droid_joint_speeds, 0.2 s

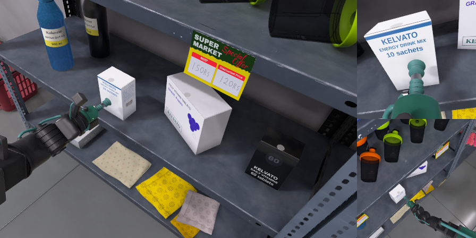R joints -62 70 42 42 -140 -23 -37, 425 611 79, 67 74 -3, 74 -67 0, 40. Torso joints 277. Camera 501 29 612, 16 68 -72, 99 -13 10

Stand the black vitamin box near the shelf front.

[0.29, 0.07, -0.057, -0.057, 0.58, 0.45, -0.65, 0.00, 0.000]
